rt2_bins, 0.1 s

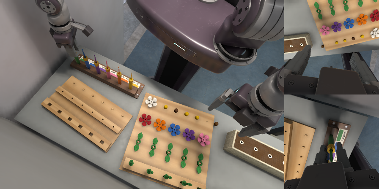R 349 -260 118, -1 0 -100, -73 -69 0, 24. L 208 312 246, 0 1 -100, 0 -100 -1, 94. Base. Camera 499 199 663, -36 -23 -91, -70 71 10

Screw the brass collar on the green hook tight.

0 128 128 128 129 128 170 190 128 128 128 128 128 128 0 128 128 128
